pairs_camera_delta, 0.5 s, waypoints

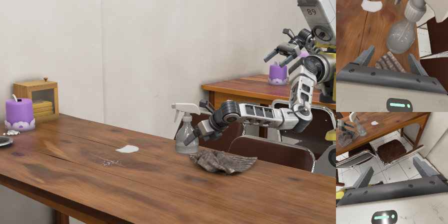R 502 -236 2520, -77 61 -20, -44 -28 85, 110. L 106 103 1971, -51 50 69, 75 -14 65, 91. Camera 583, 0 -98 -21

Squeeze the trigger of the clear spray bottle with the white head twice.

R: position x=+0 y=+0 z=+0 | L: position x=+2 y=+26 z=+7 rotation rx=-1.9 ry=-1.1 rz=-1.9
